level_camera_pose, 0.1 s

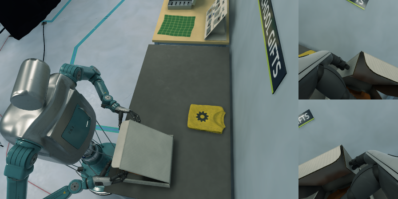R -310 1044 299, 57 31 76, 82 -15 -55, 96, tips 15 -12 123, 21 109 123, 4 106 126. L -261 1039 543, 24 32 -92, -97 16 -19, 96, tips 15 12 123, 20 -95 126, 4 -107 125. Base. Camera 1230, -11 82 57, 99 13 0
R423761325557531576582485445096t500500500i500500500m500500500 L435760386524532408403516481096t500500500i500500500m500500500 B500500500

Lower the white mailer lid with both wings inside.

R421764325556531577583486445096t500500501i501500499 L433763386522532408403515481096i500505501m500501500
